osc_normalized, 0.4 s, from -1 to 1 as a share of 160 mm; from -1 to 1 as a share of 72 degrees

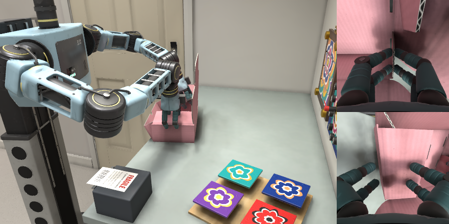R 437 43 82, 0 30 -95, 3 95 30, 57, tips 19 -37 120, 19 36 118, -19 33 118, -19 -35 121. L 485 266 57, 36 3 -93, 1 100 4, 0, tips 19 7 128, 19 -6 129, -19 -7 129, -19 7 128. Base. Camera 550 -852 517, -13 91 -40, 99 12 -5

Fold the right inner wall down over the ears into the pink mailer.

[0.000, 0.000, 0.000, 0.000, 0.000, 0.000, -0.17, 0.000, 0.000, 0.000, 0.000, 0.034, 0.005, 0.000, 0.032, -0.005, 0.000, 0.000, 0.000, 0.004, 0.002, 0.008, 0.000, 0.000, 0.000, 0.98, 0.000, 0.044, 0.016, 0.000, -0.087, 0.035, 0.000, -0.095, 0.044, 0.000, 0.090, 0.038, 0.000, 0.000, 0.000]
